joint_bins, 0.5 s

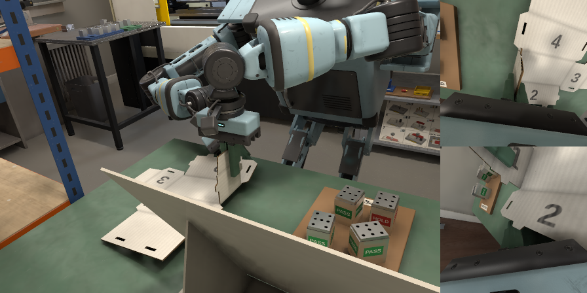R joints 95 38 -72 114 66 -39 48, 523 12 30, 31 80 -51, 53 -59 -60, 0. L joints 138 5 -107 59 -71 85 -129, 626 35 79, 1 1 -100, 1 -100 -1, 2. Torso joints 298. Base. Camera 1111 377 445, -71 -53 -47, -56 82 -9

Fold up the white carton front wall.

136 123 130 113 147 127 113 3 120 128 125 129 123 120 129 0 128 128 128 128
